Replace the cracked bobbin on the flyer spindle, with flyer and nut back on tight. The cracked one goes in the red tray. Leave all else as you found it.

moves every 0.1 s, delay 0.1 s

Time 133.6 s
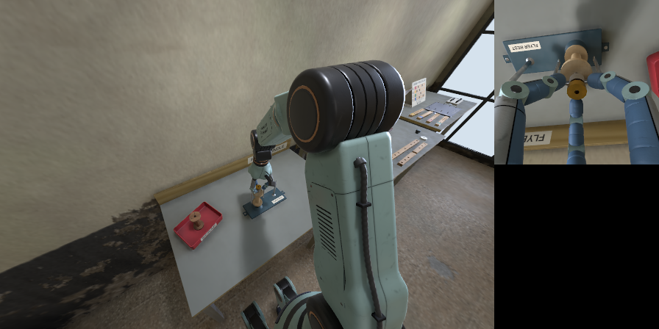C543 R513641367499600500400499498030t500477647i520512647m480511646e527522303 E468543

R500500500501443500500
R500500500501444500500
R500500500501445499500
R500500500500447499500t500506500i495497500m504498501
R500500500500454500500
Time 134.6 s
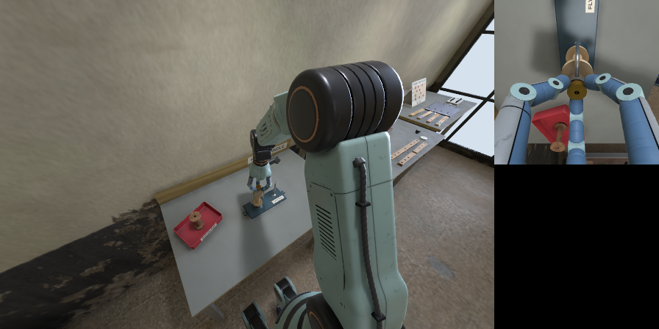C543 R513641367500600500503500400020t500483648i516510648m484509648e527523303 E468543

R500500500500503500500t500519489i477486484m524487484
R500499500500514500500i478487485
R500499500500528500500t500518491i478487486
R500499500500541500500
R500499500500551500500m521486486
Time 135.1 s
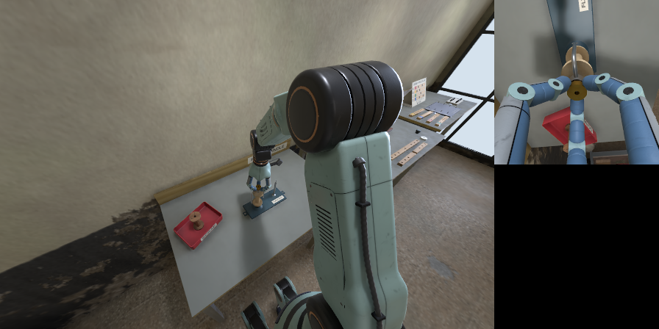C543 R513642367500600500482500402017t500484646i515508646m486509646e527523303 E468543

R500499500500554501500
R500499500500556501500
R500499500499555500500
R500499500499555500500
R500499500500556500500
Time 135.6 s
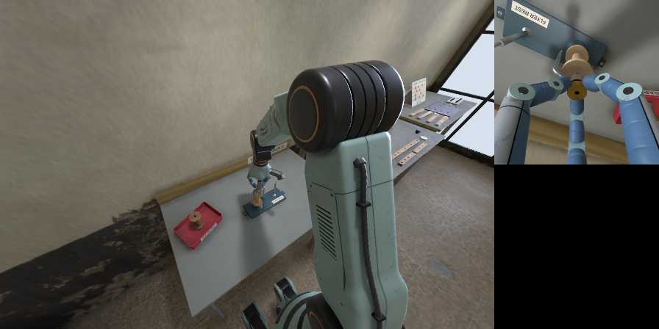C543 R513642367500600500408500462017t500484646i515508646m486509646e527523303 E468543

R500499500500556501500
R500499500500556501500
R500499500499555500500
R500500500499555500500
R500500500500556501500
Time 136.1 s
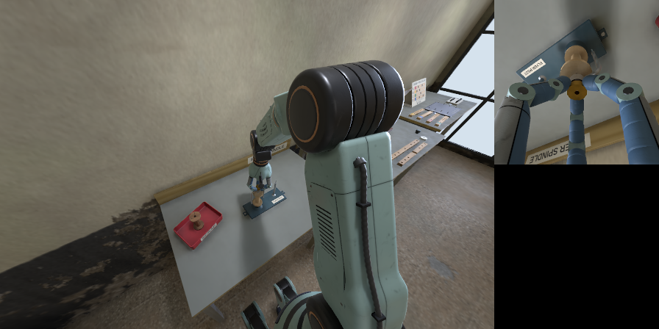C543 R513642367500600500420500560017t500484646i515508646m486509646e527523303 E468543

R500499500500555501500
R500499501499555500500i477489486m520485486
R500500501499556500500
R500500500500555500500
R500499500500556501500
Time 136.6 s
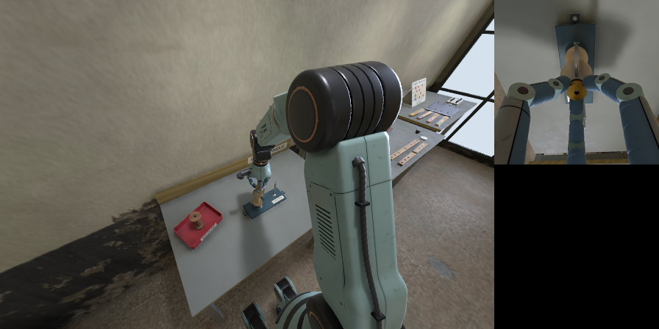C543 R513642367500600499512501599017t500484646i515508646m485508646e527523303 E468543

R500499500500555501500
R500500500500556500500
R500500500500556500500
R500499500500555500500
R500500500499554500500
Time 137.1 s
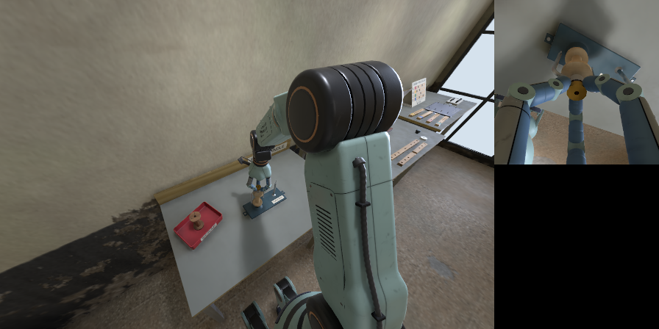C543 R513642367500600500592500539017t500484646i514509646m485507646e527523303 E468543

R500500500499556501500
R500499500500555500500t500518490m522487486
R500500500500556500500
R500500500500554500500
R500499500500547500500
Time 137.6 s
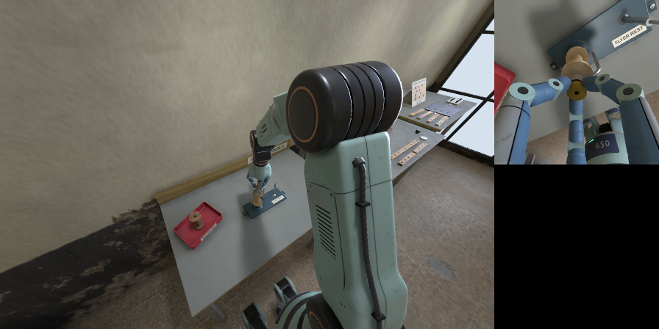C543 R513642367500600500581500441017t500484646i514509646m485508646e527523303 E468543

R500500500500536500500
R500500500500520500500
R500499500500506500500
Ri478487486
hold
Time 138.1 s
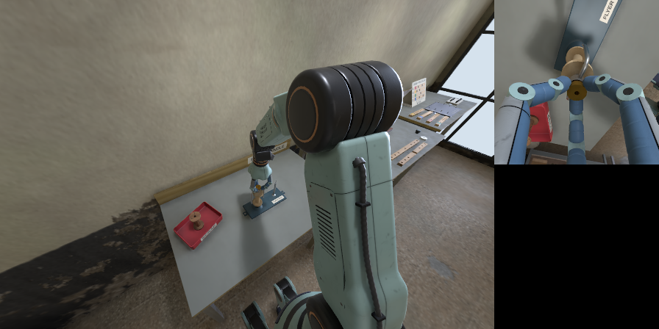C543 R513642367500600500539500408017t500484646i514509646m485508646e527523303 E468543

Rt500514493i483490490m517490490
Rt500505498i494497497m506496497
Rt500499500i501501500m499500500
Rt500497500i502502500m497501500
Rt500495500i504502500m496502500
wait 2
Rm499501500
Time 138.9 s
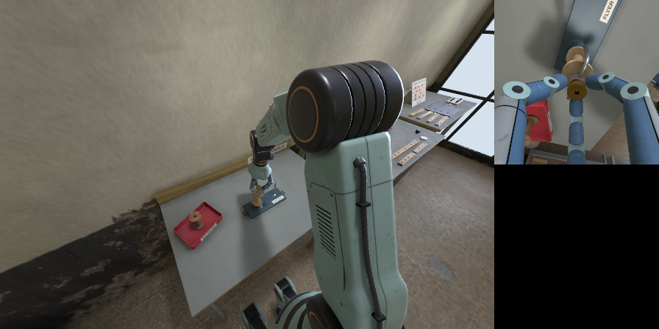C543 R513642367500600500539500408027t500478647i519511647m481510647e527522303 E468543

R500500500500498500500t500499500
R500500500500486500500
R500500500500472500500
R500501500500459500500
R500501500500450500500i501500500
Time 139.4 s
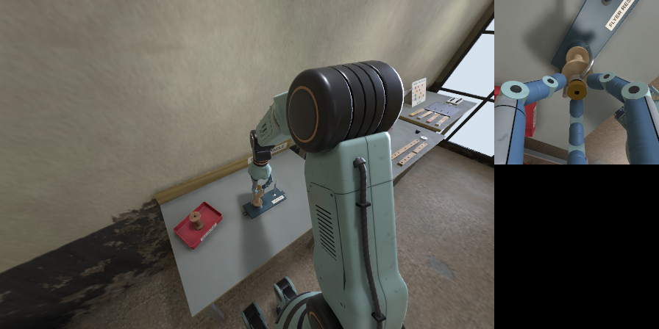C543 R513642367500600500564500423029t500477647i519511647m480511647e527522303 E468543

R500500500500446500500
R500499500501445500500
R500500500501444500500
R500500500500445499500
R500500500500445499500
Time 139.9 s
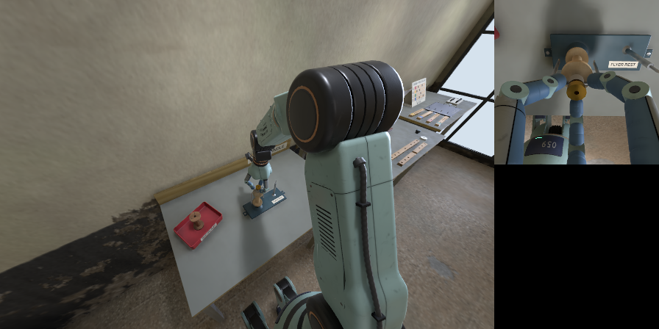C543 R513642367500600500599500514030t500477647i520511647m480511647e527523303 E468543

R500500500500445500500
R501500500501444500500
R501500500501444500500
R500500500500446500500
R499500500500445499500
